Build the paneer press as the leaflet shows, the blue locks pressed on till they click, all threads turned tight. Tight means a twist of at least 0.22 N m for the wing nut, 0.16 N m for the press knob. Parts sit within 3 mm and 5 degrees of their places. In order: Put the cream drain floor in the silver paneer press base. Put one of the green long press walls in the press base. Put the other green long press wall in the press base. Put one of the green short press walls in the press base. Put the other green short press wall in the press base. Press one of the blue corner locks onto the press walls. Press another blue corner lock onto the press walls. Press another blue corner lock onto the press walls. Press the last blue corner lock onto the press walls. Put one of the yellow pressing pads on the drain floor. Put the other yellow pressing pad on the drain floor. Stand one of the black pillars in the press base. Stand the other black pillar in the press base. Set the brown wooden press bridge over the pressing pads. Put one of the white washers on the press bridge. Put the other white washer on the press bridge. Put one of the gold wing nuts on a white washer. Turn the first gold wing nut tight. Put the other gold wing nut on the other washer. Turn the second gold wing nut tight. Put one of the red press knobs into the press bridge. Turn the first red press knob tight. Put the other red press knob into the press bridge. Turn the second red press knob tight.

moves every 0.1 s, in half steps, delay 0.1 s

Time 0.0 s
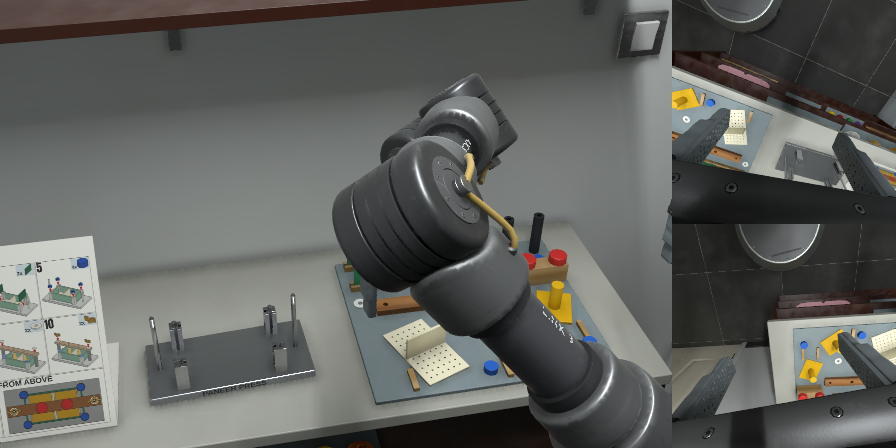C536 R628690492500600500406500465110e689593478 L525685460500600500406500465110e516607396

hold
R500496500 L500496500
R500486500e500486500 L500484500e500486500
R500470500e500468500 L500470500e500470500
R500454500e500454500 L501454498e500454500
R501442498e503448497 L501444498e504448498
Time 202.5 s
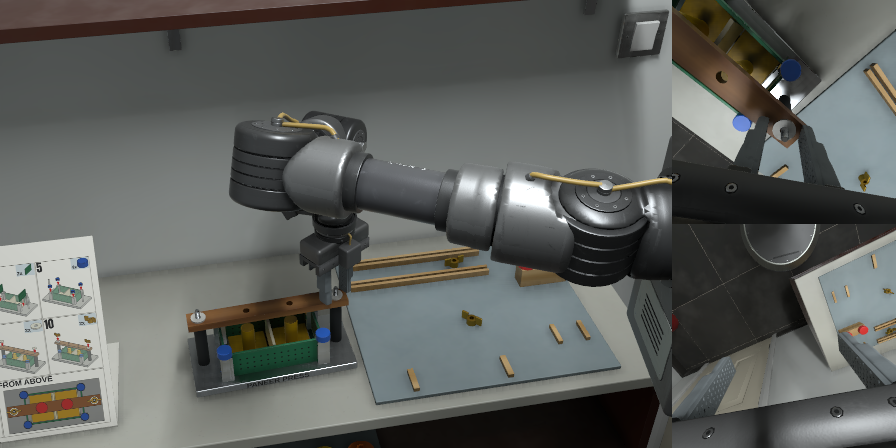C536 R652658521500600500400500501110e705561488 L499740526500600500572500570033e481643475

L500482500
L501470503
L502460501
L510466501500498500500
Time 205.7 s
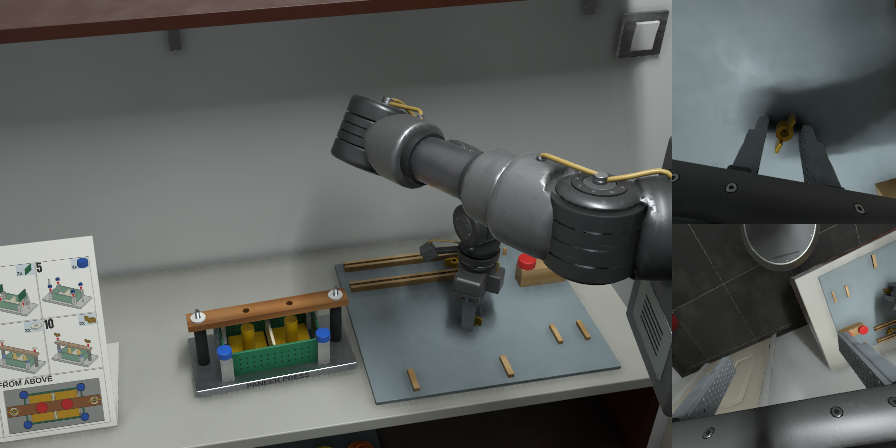C536 R652658522500600500400500501110e705561487 L559765538500600500542500591034e513659519

L500500500500500500467
hold
hold
hold
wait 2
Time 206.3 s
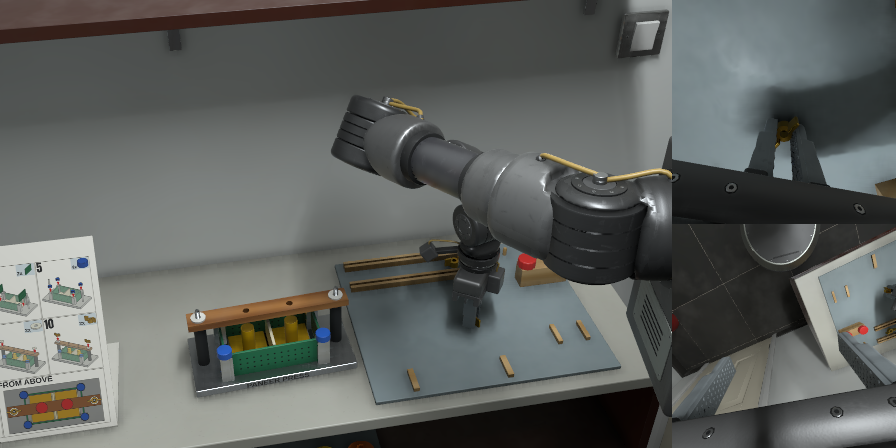C536 R652658522500600500400500501110e705561487 L559765538500600500542500591016e513659519

hold
hold
L500490500
L499480497
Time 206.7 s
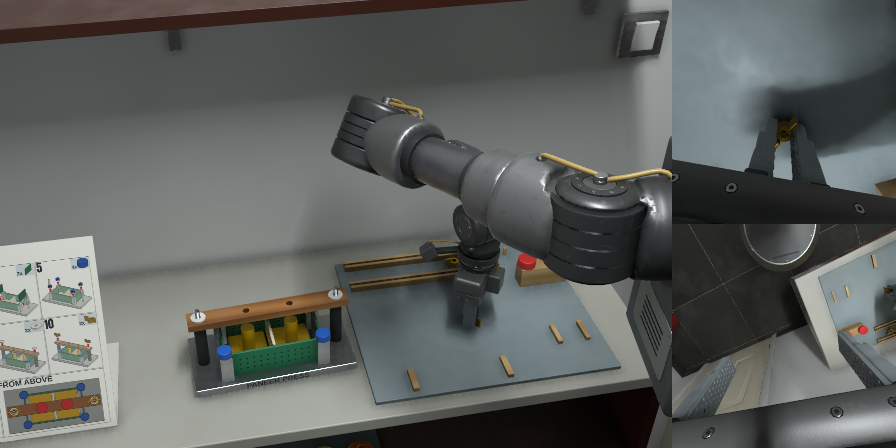C536 R652658522500600500400500501110e705561487 L559765538500600500542500591016e513659519

L487474487
L469474472
L443474451500498500500
L417472433
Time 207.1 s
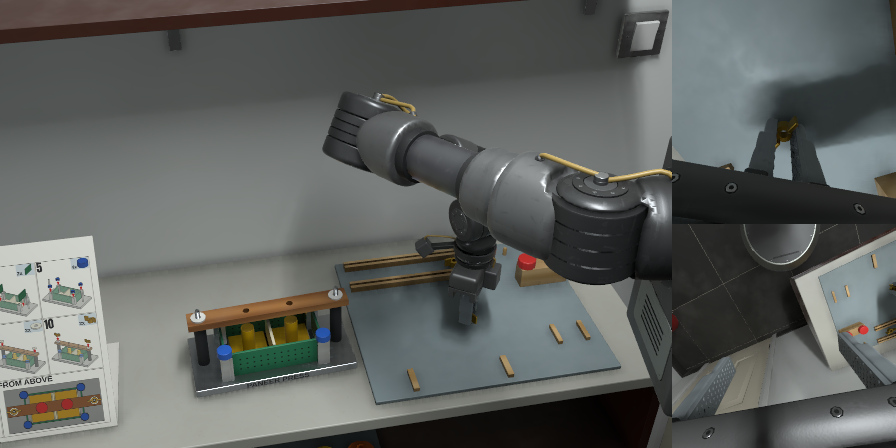C536 R653658522500600500400500501110e705561487 L555760535500600500542500591016e510657516

L396468422
L384464420e407466383
L376458423
L372454430
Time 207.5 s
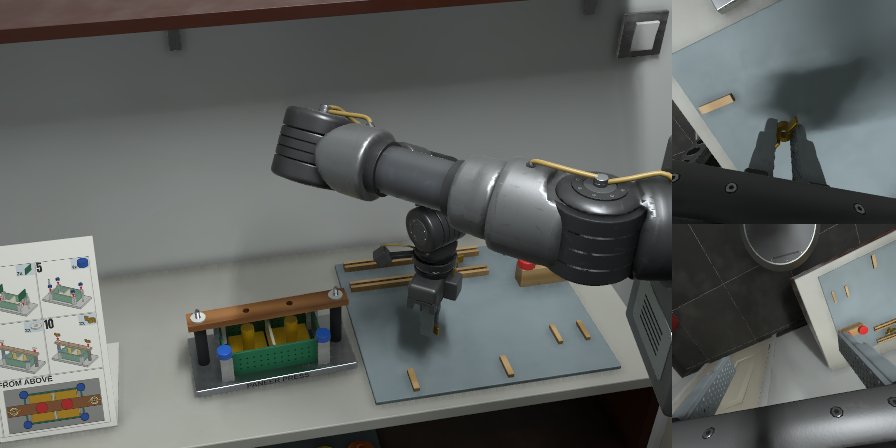C536 R652658522500600500400500501110e705561487 L536754521500600501541499591016e493652499

L368452440498498499500
L365450449
L362452459499498502500
L361458469
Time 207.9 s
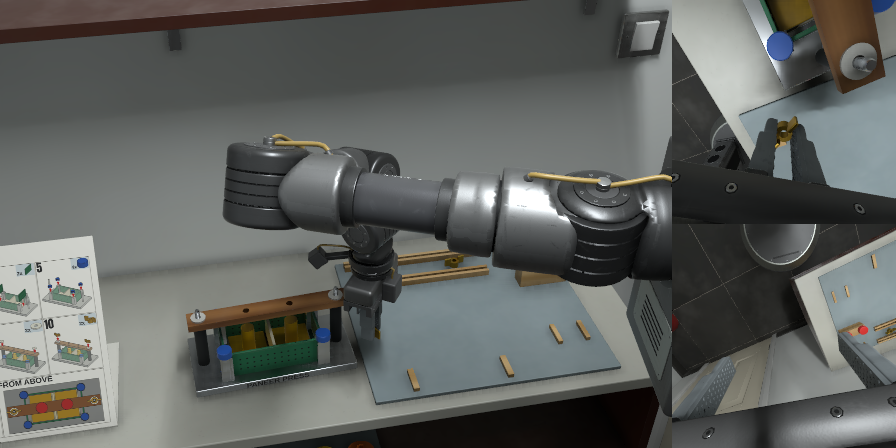C536 R652658521500600500400500501110e705561488 L510745510501600500540499591016e480647470

L357460480499498502500
L355462490
L354466500
L353470509
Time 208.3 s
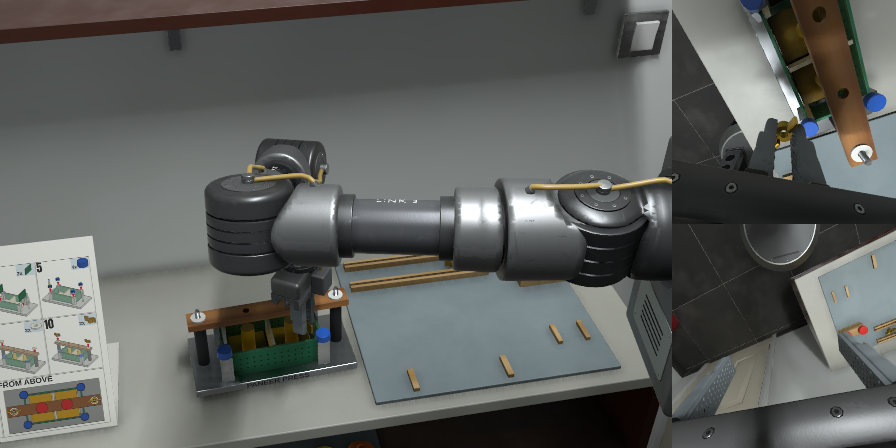C536 R652658521500600500400500501110e705561487 L483737506501600500540500592016e476647451

L356474520
L360476526499498502500
L379484530
L404492528
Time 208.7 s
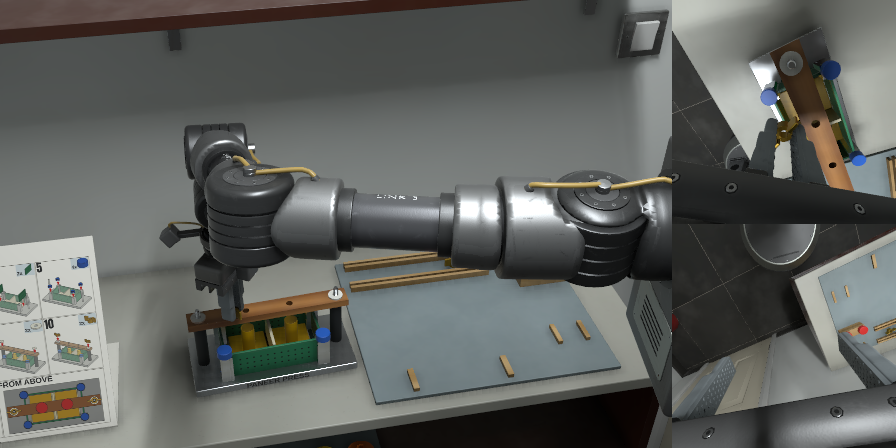C536 R652658521500600500400500501110e705561487 L456732509502600500539499592016e477646454

Re498500499 L435496524501500504500e511490561
L458496517
L479496512
hold
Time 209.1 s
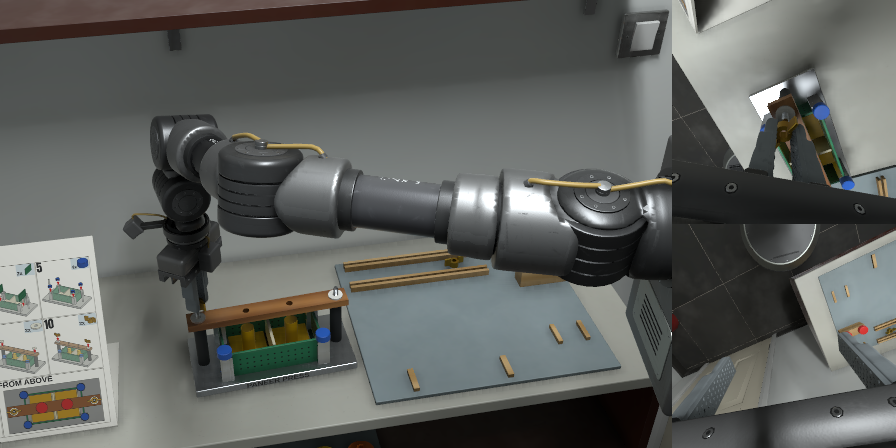C536 R652658522500600500400500501110e704561487 L444732512500600500538500592016e478645465

hold
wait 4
L502500501
hold
hold
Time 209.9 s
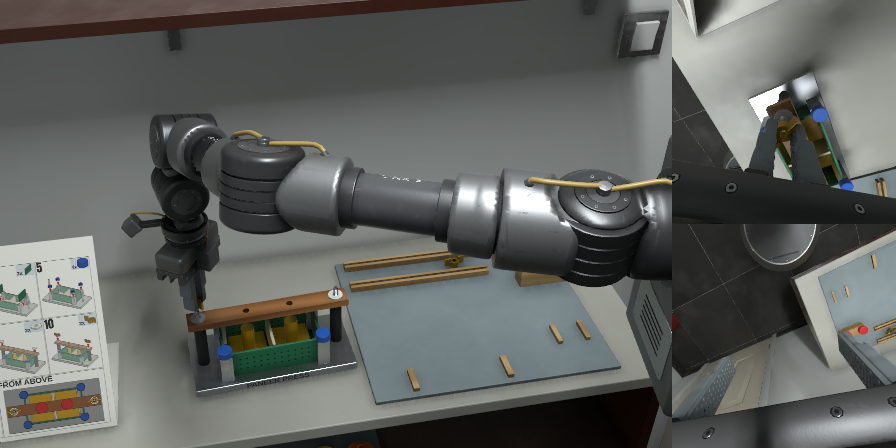C536 R652658522500600500400500501110e704561487 L444732513500600500539500592016e479645466

hold
L502506501
L502514501
L502518501
L500516500
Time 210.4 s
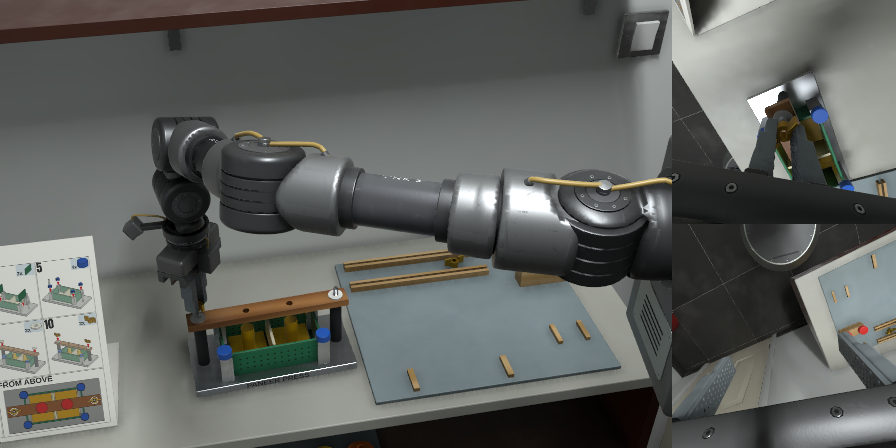C536 R652658522500600500400500501110e704561487 L444734513500600500538500592016e479645466

hold
hold
hold
hold
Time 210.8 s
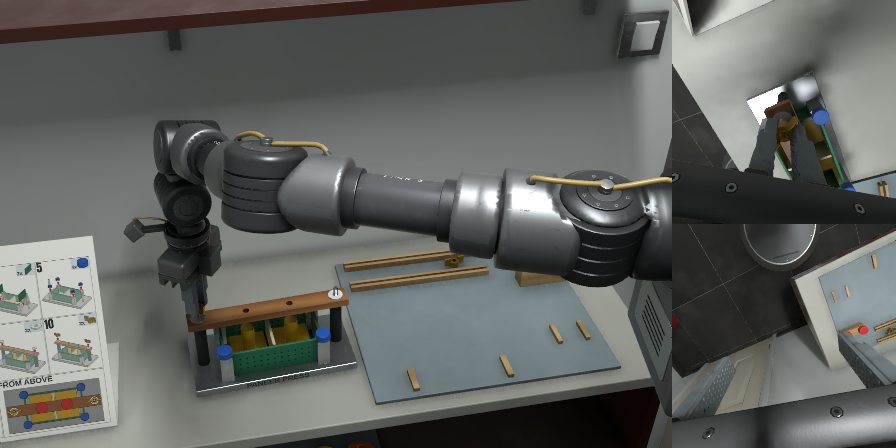C536 R653658521500600500400500501110e704561487 L444734513500600500538500592016e479646467

L500506500
L500504500
hold
L499504502
hold
L497504501
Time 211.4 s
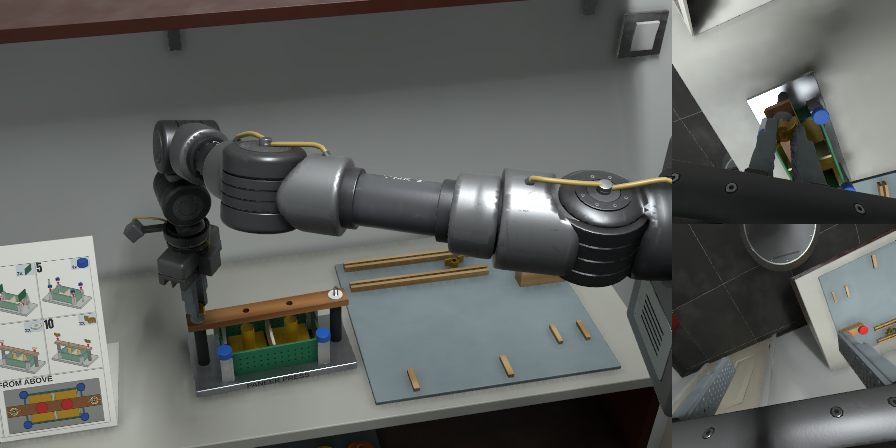C536 R652658521500600500400500501110e704561487 L444734513500600500538500592016e479646467

hold
L496504499
hold
L501502498
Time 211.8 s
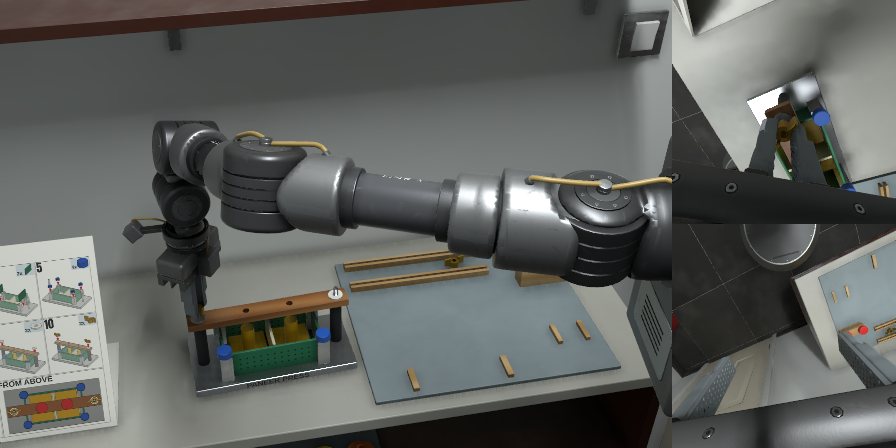C536 R652658521500600500400500501110e704561487 L444735513500600500538500592016e479646467

L503500499
L504500499
L504498501
hold
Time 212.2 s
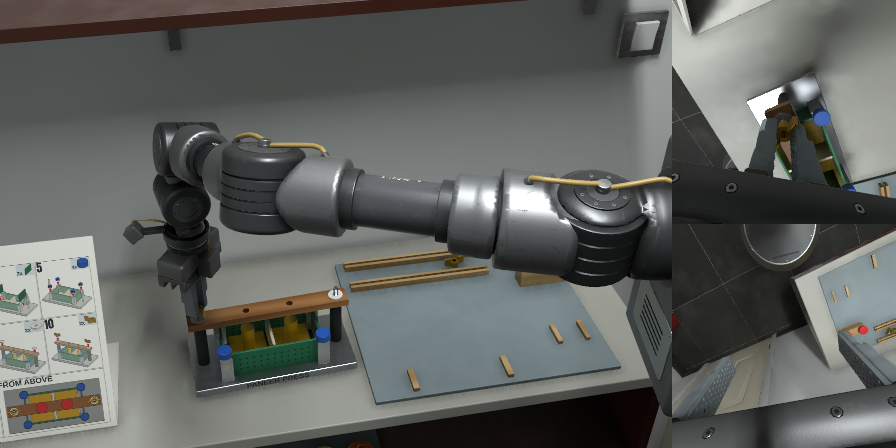C536 R652658522500600500400500501110e704561487 L444735513500600500538500592016e479646466

L501498503
hold
hold
L502508501
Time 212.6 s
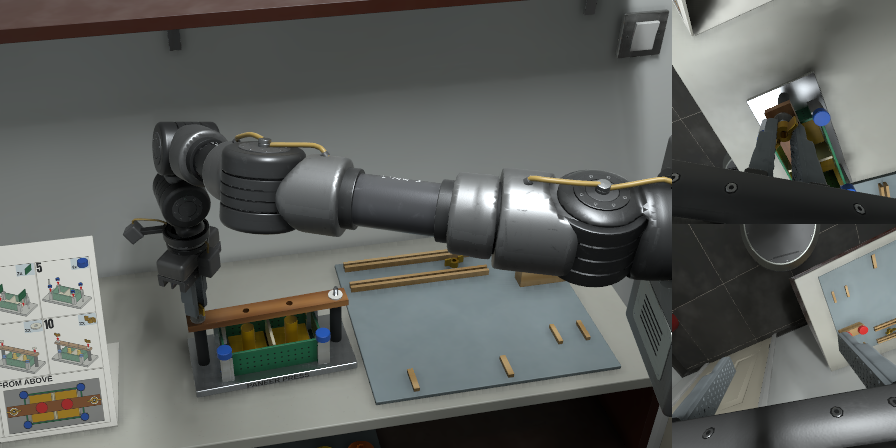C536 R652658521500600500400500501110e704561487 L444735513500600500538500592016e479646467

L502516501500508500500
L501514503500548500500
L501506503500594500500
L503502503500626500500
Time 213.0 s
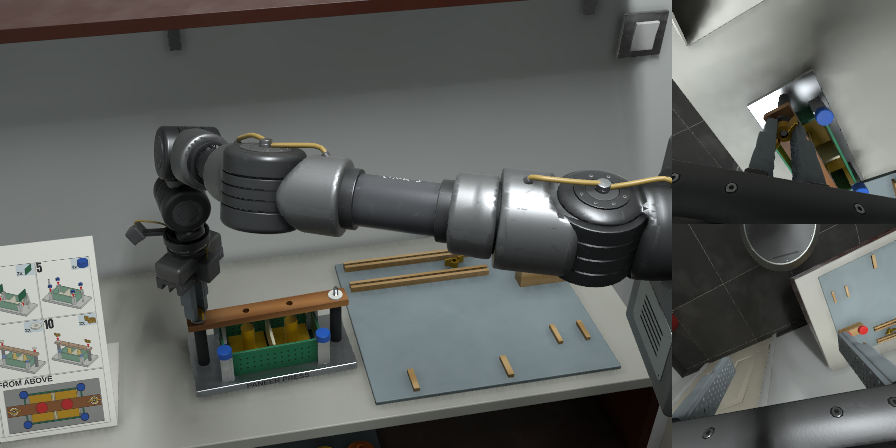C536 R652658521500600500400500501110e704561487 L444737513500600500554500584016e479646467

L503502503500634500500
L503502503501636498500
L503502503501634498500
L504502501500634500500
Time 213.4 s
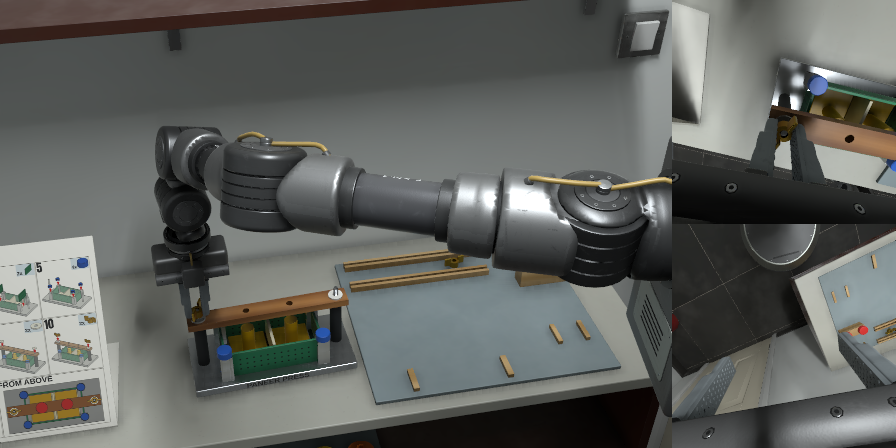C536 R652658521500600500400500501110e704561487 L444737513500600500599500514016e479646468

L504502501500628500500
L501502503500588500500
hold
hold
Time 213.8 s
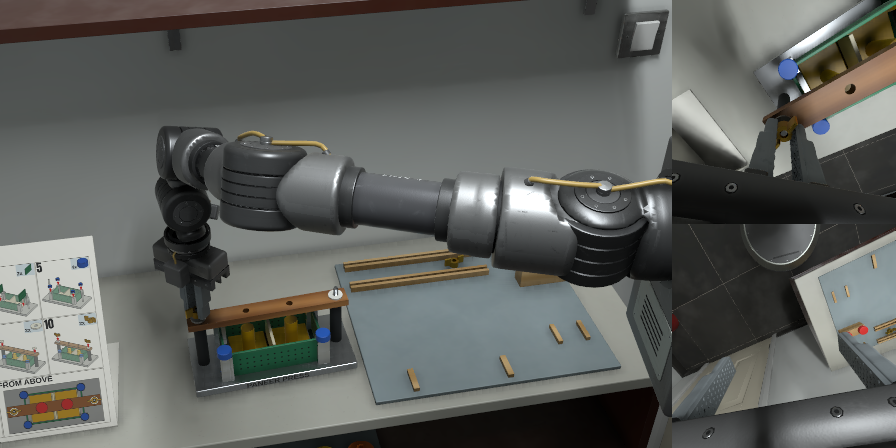C536 R652658521500600500400500501110e704561487 L444737513500600500585500448016e479645467

hold
L501502503500502500528
hold
hold
hold
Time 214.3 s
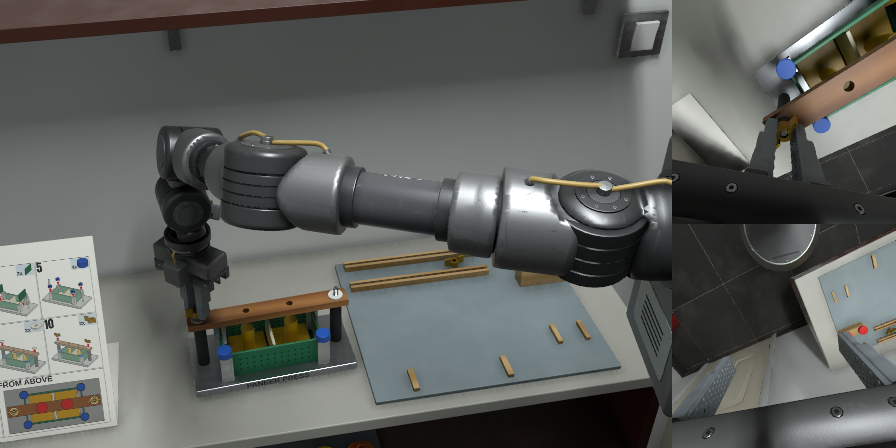C536 R652658521500600500400500501110e704561487 L444737513500600500584500446018e479645468

hold
L501498498
L498498495500498500500
L482496485500490500500
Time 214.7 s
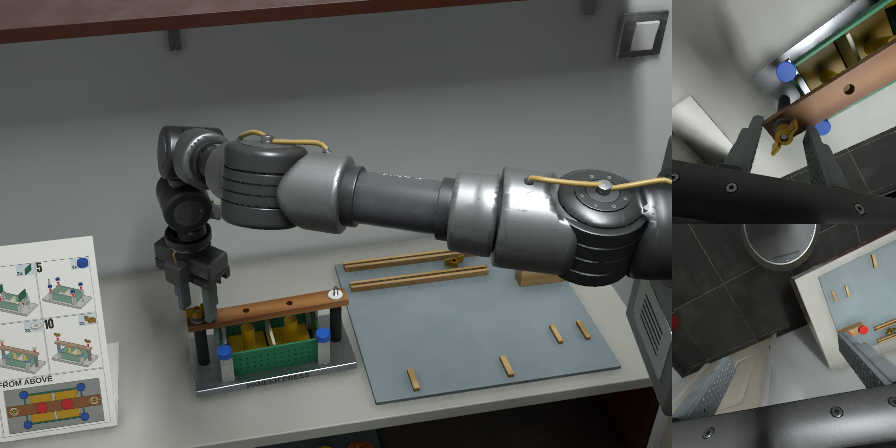C536 R652658522500600500400500501110e704561487 L444737513500600500584500446044e479645468

L464496475500480500500
L455498478500474500500
L456498491500472500500
L462500506500472500500
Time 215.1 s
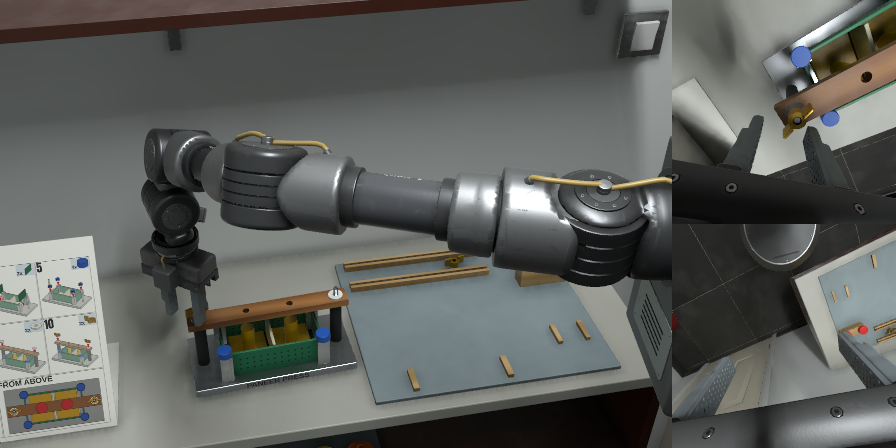C536 R652658522500600500400500501110e704561487 L439737510500600500589500455044e479646468

L468500514500472500500
L481500525500472500500
L494500536500472500500
L506500544500472500500
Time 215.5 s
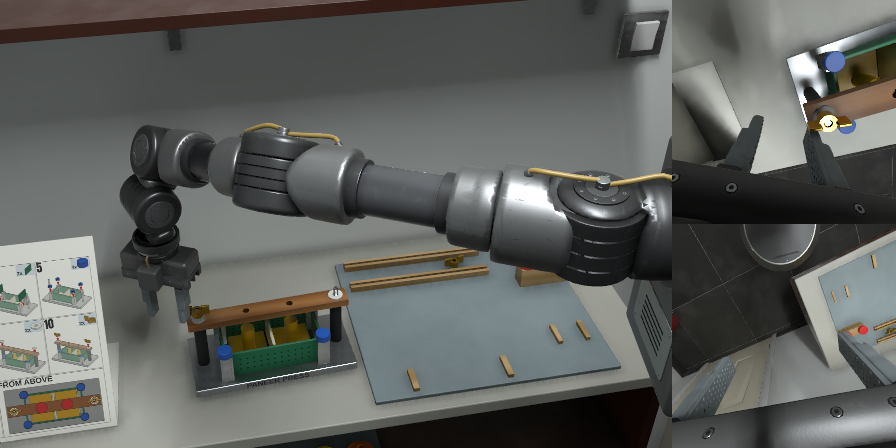C536 R652658522500600500400500501110e704561487 L433737511500600500596500472044e483649479

L513500543499472502500
L523502531499472502500
L531500513500472500500
L535498495502472501500
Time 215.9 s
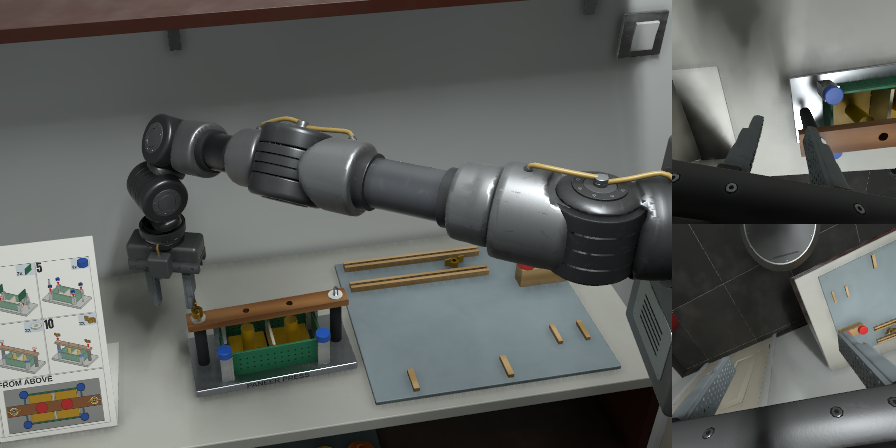C536 R652658522500600500400500501110e704561487 L435737519500600499600500490044e487651487

L537498485502472501500
L530498468500472500500
L523498457501472498500
L514498448501472498500
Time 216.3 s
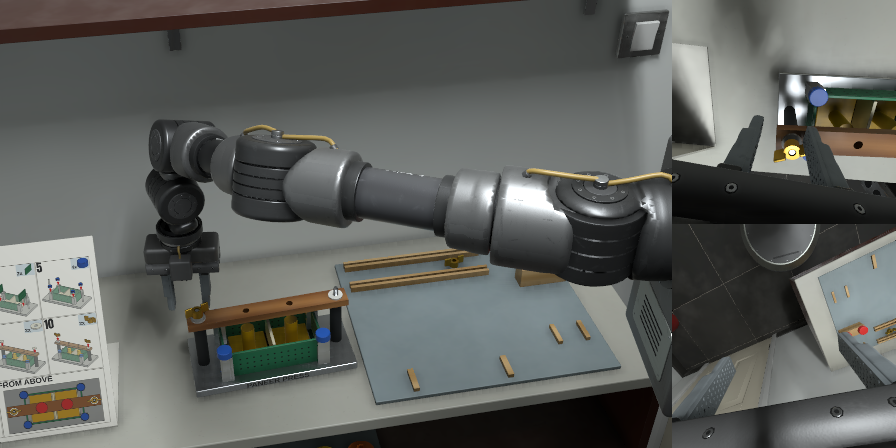C536 R652658521500600500400500501110e704561487 L441737517499600500600501509044e481648475

L507498443501472498500
L492500449500474500500
L480500461500474500500
L470500477500474500500
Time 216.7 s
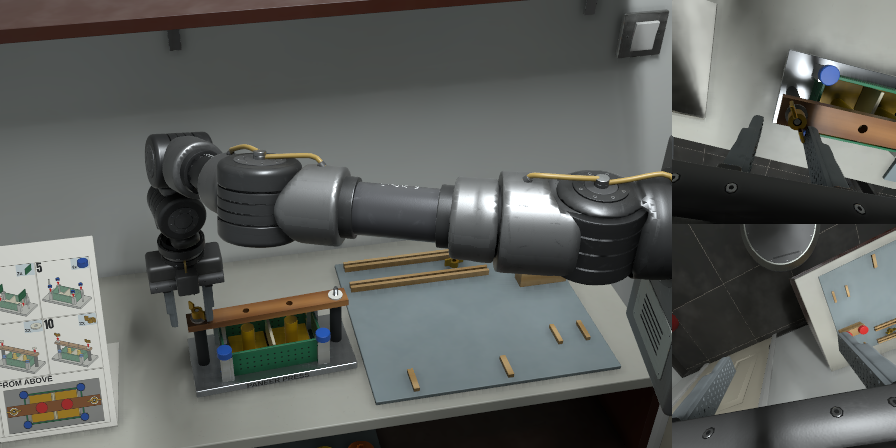C536 R652658522500600500400500501110e704561487 L442737507500600500596500527044e478647462

L468500489498472499500
L468502506498472499500
L471502522500472500500
L476500534500472500500
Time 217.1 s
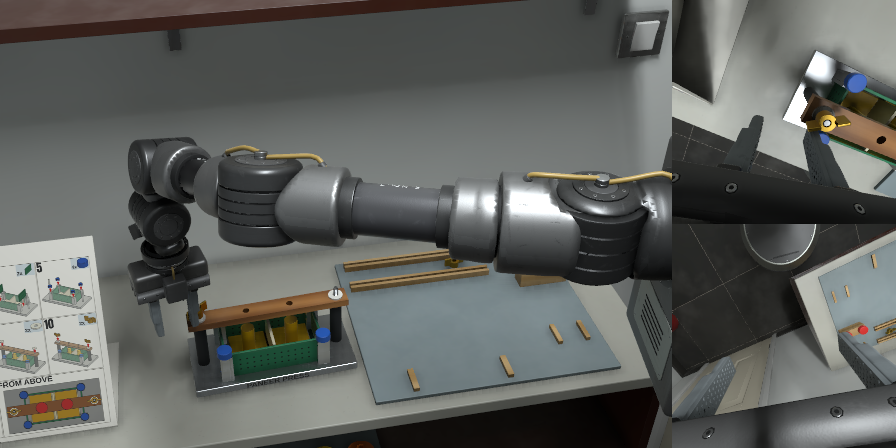C536 R652658522500600500400500501110e704561487 L436737505500600500589500546044e479649468

L480500540499472502500
L497500539499472502500
L514502532499472502500
L530500523500472500500
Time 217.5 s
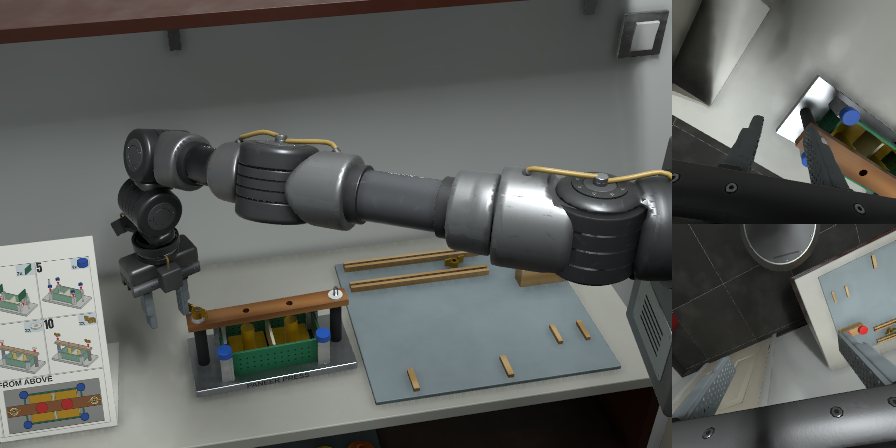C536 R652658522500600500400500501110e704561487 L433737511500600500580500560044e483651478

L536498512502472501500
L541498497502472501500
L542498483500474500500
L531498483501484498500
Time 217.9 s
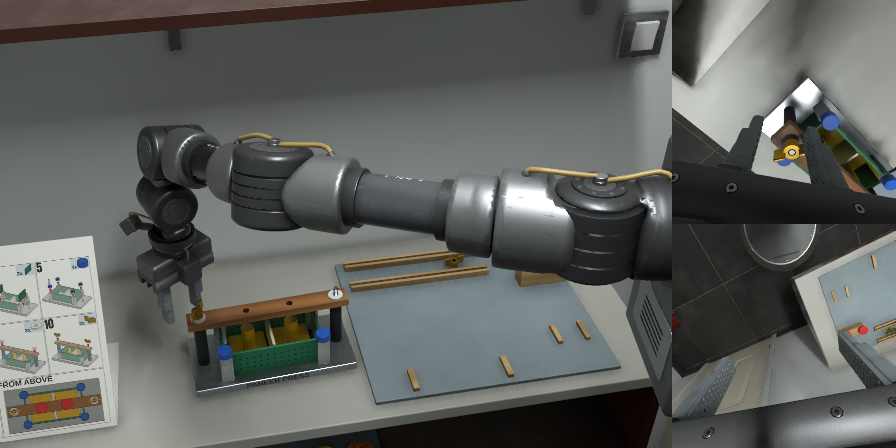C536 R652658521500600500400500501110e704561487 L439737513499600500568500573044e480650472

hold
hold
L503500499
hold
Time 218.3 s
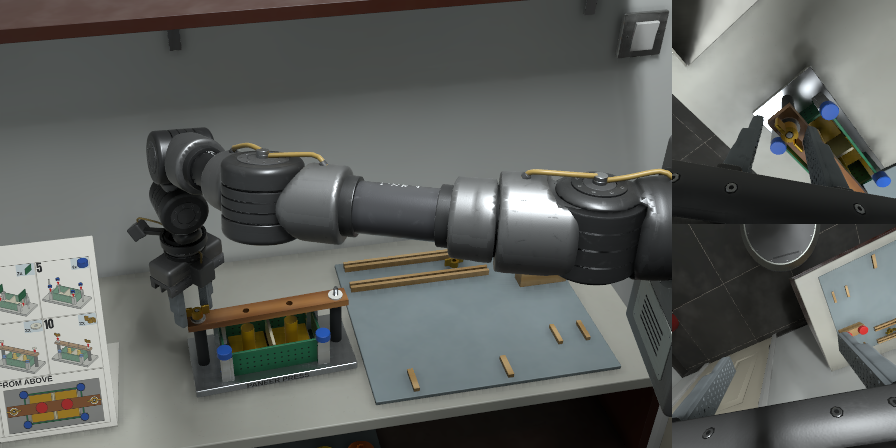C536 R652658522500600500400500501110e704561487 L443737512500600500562500578044e479649466

hold
L514500484500488500500
L528500469500478500500
L525498458500472500500
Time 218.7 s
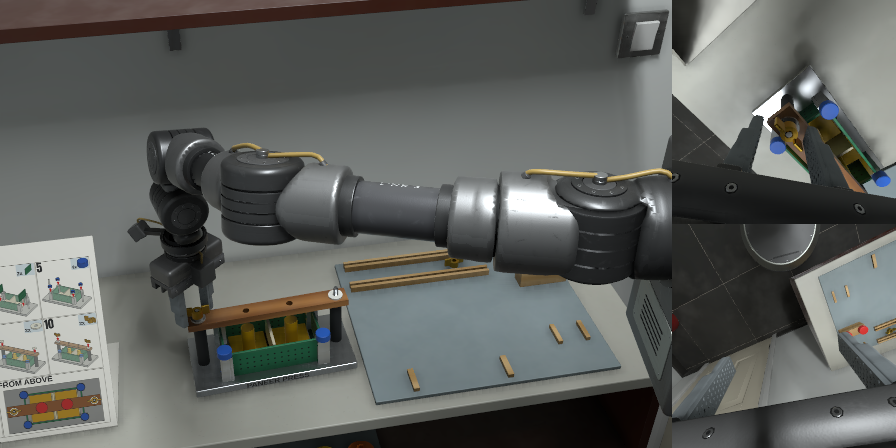C536 R652658522500600500400500501110e704561487 L444737511500600500561500579044e479649465

L510498459500474500500
L494498462500472500500
L483500469500472500500
L472500482500472500500
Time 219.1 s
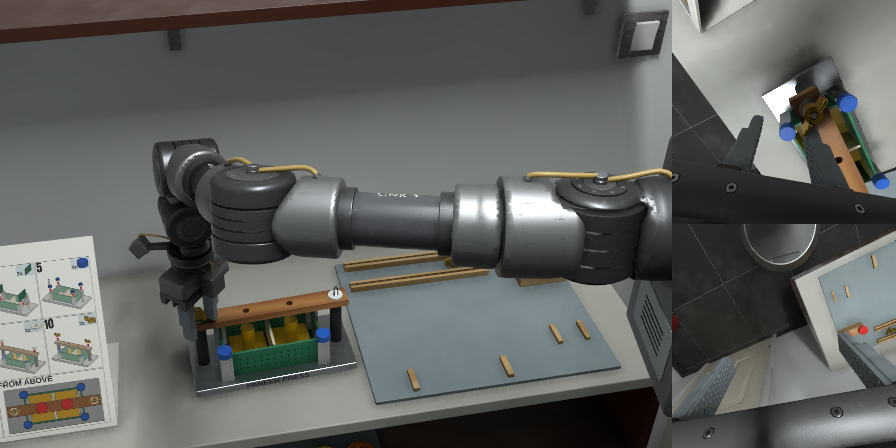C536 R652658521500600500400500501110e704561487 L446737504500600500546500589044e477648455

L463500496500472500500
L459500507500472500500
L461500516500472500500
L474502527500472500500
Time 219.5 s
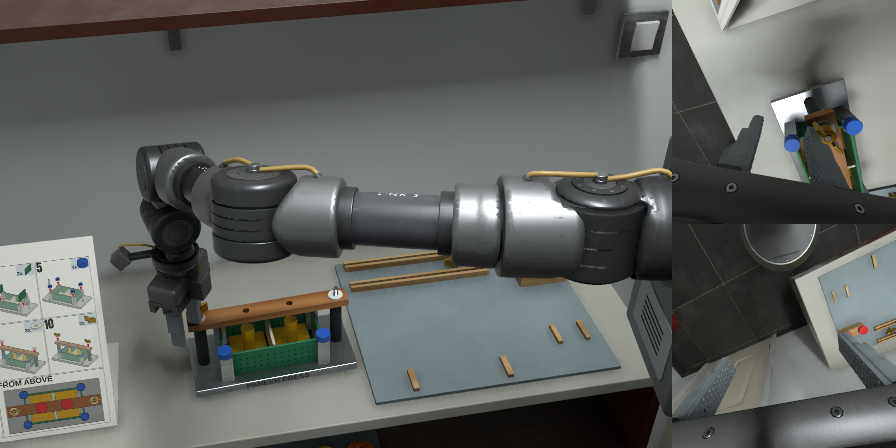C536 R652658521500600500400500501110e704561487 L441737502500600500528500596044e477648458

L490502535500472500500
L506500538499472502500
L517500536499472502500
L533500526500472500500
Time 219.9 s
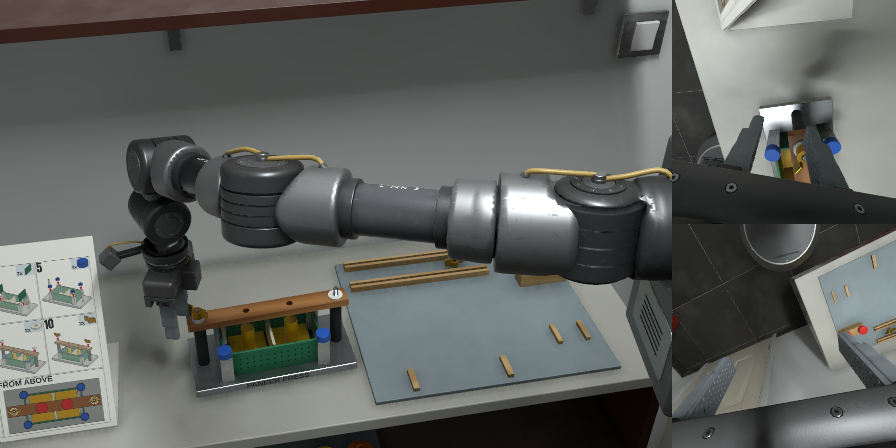C536 R652658522500600500400500501110e704561487 L437737507500600500510500599043e479650466

L547500518500474500500
L555498506500474500500
L559498501500472500500
L549498487500472500500
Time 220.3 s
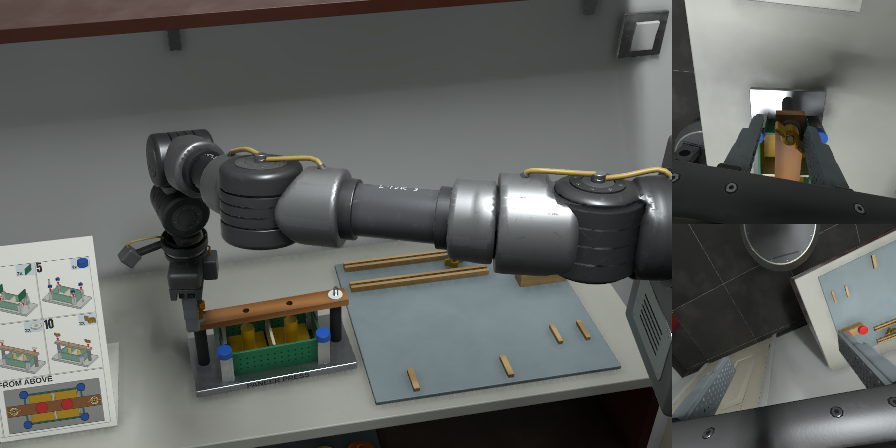C536 R652658522500600500400500501110e704561487 L445738511500600500492500600044e478649464

L534498476500472500500
L520500467501472498500
L509500463501472498500
L491500465501472498500
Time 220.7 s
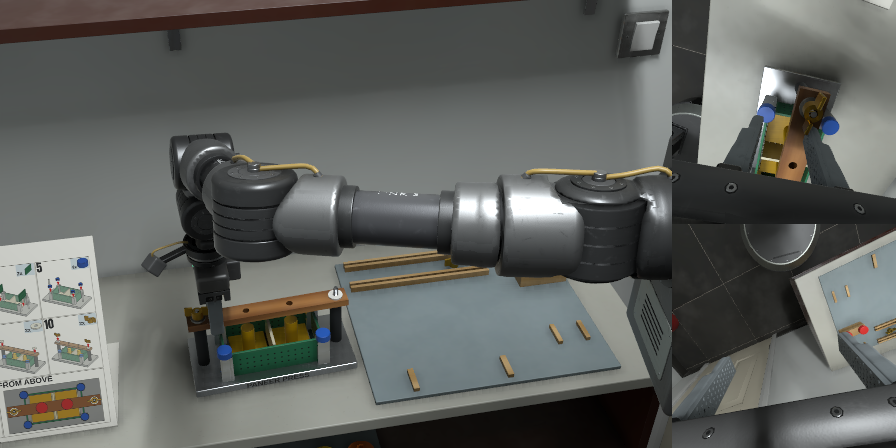C536 R652658522500600500400500501110e704561487 L452737508499600500474500597044e477648456

L474500470500472500500
L464500477500472500500
L461500484500472500500
L464500500500472500500
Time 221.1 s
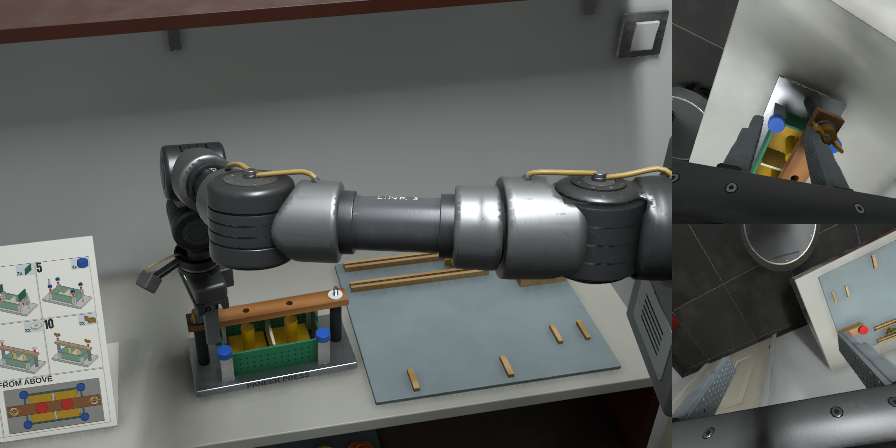C536 R653658521500600500400500501110e704561487 L449737502500600500457500590044e477647453

L473500518500472500500
L483500532500474500500
L489500538500472500500
L506500544499472502500
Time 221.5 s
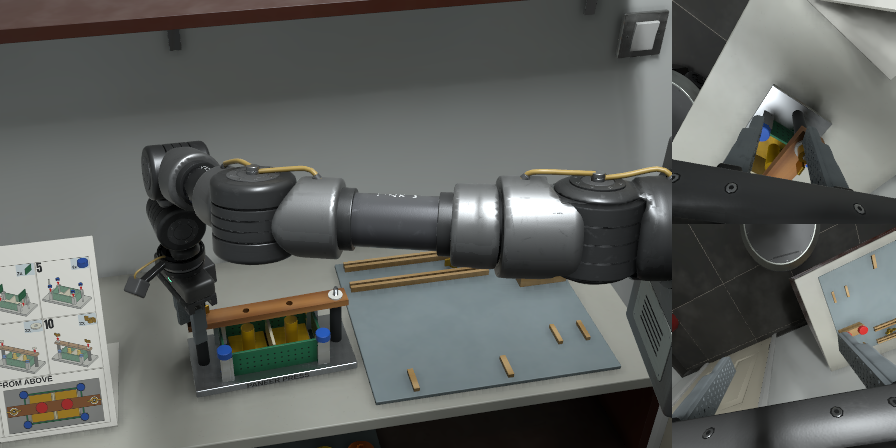C536 R652658521500600500400500501110e704561487 L443738504501600500441500581043e477649458

L520500545499474502500e503498533
L529502538500484500500
L527502526
L506502513500498500500
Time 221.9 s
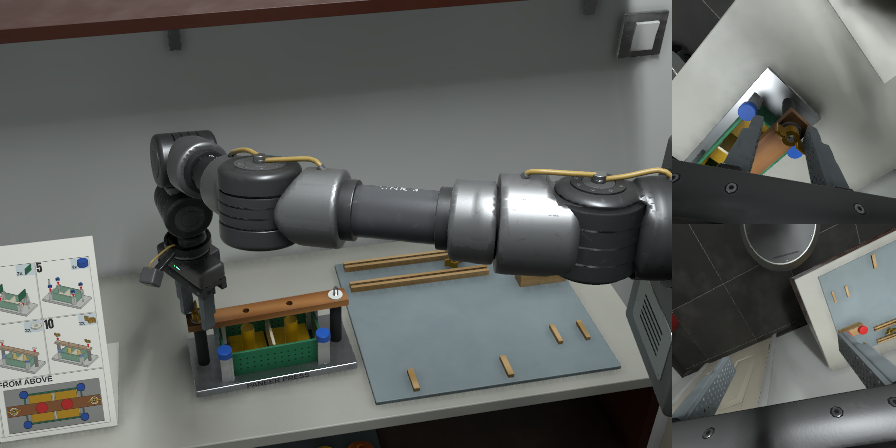C536 R652658521500600500400500501110e704561487 L445738511500600500429500570044e478649464

L484500503
L479498499
L488500498
hold
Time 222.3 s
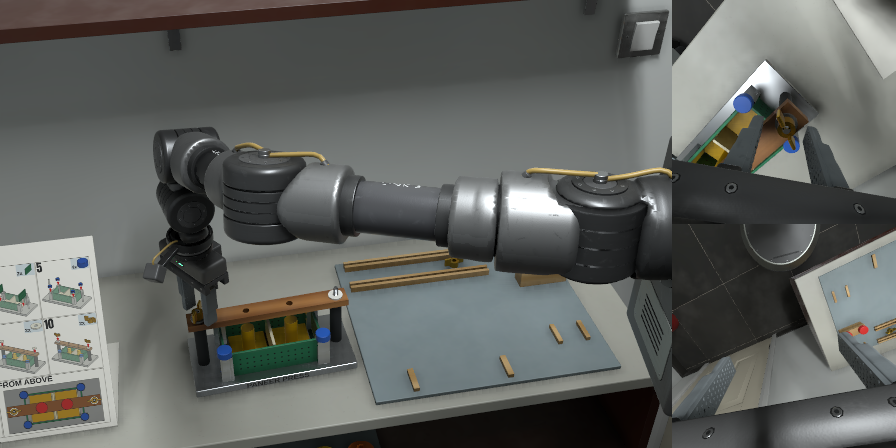C536 R652658522500600500400500501110e704561487 L444738513500600500428500569044e479649467

hold
hold
hold
hold
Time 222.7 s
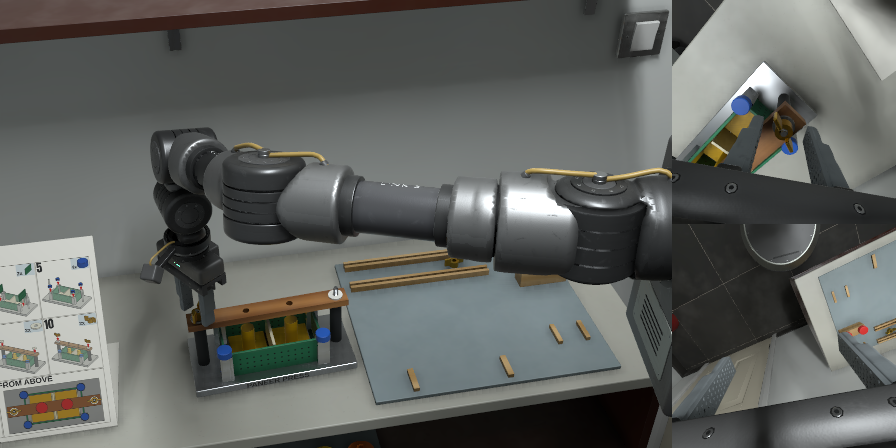C536 R652658521500600500400500501110e704561487 L444738513500600500428500570044e479650467

hold
L501498498
L501498498
hold
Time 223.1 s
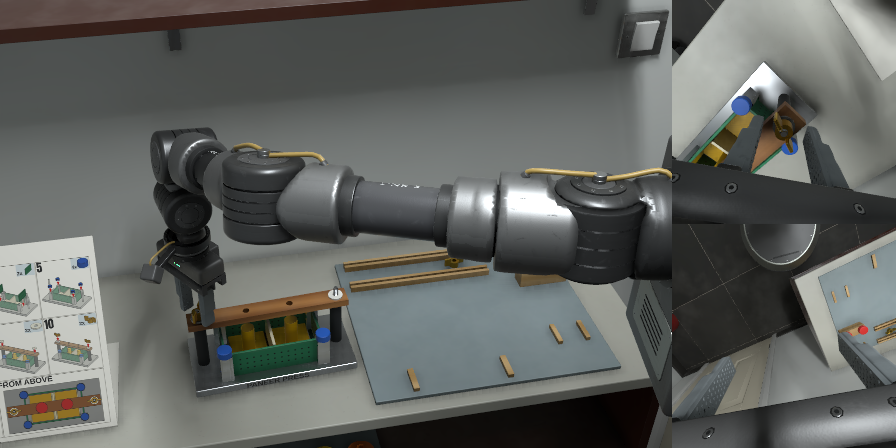C536 R652658522500600500400500501110e704561487 L444738513500600500428500570044e479649467

hold
L500500500500500500460
L500500500500500500460
L500500500500500500460
hold
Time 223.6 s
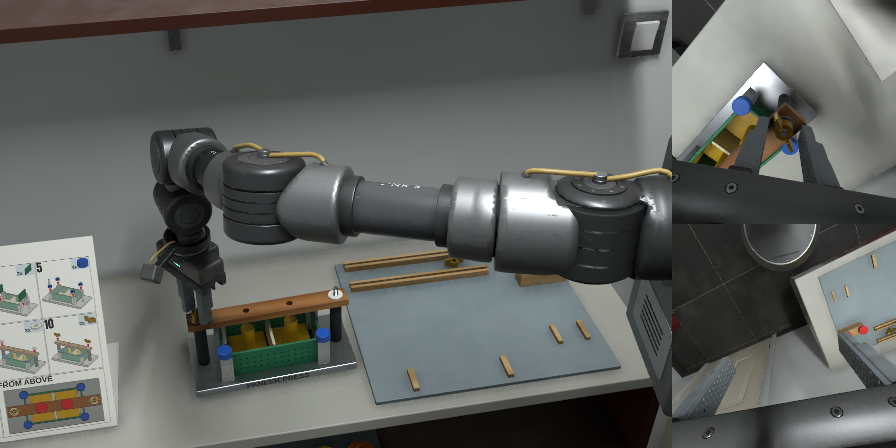C536 R652658522500600500400500501110e704561487 L444738513500600500428500570025e479649467

hold
hold
L500500500500508500500
L500500500500546500500
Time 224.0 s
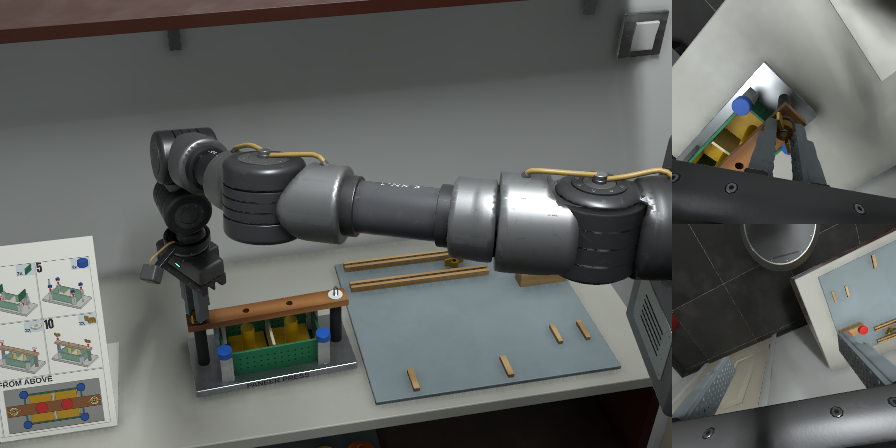C536 R652658522500600500400500501110e704561487 L444738513500600500428500569016e479649467

L500500500500586500500
L500500500500614500500
L500500500500620500500
L500500500500622500500
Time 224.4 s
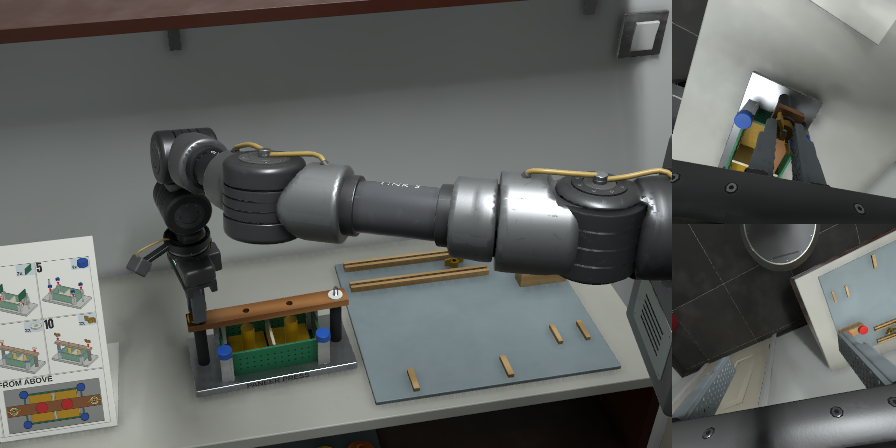C536 R652658522500600500400500501110e704561487 L444738513500600500466500594016e479649467

L500500500502622501500
L500500500502622501500
L500500500500622500500
L500500500500620500500
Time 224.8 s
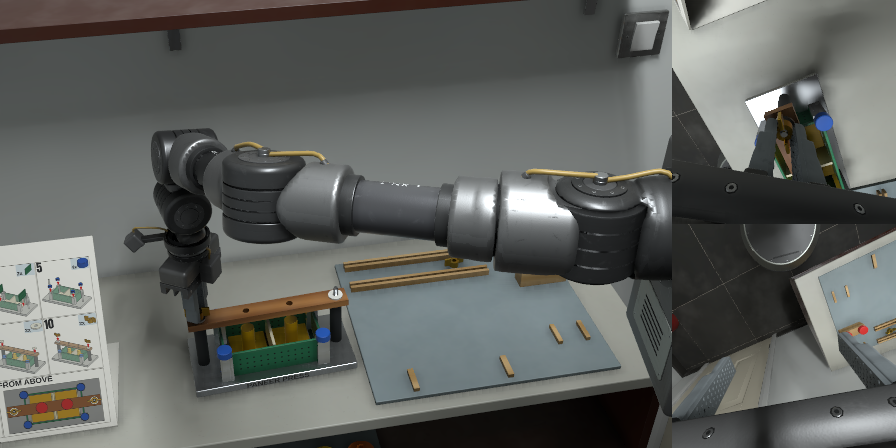C536 R652658522500600500400500501110e704561487 L444738512500600500544500590016e479649467

L502500501500614500500
L502500501500578500500
L502500501500538500500
hold
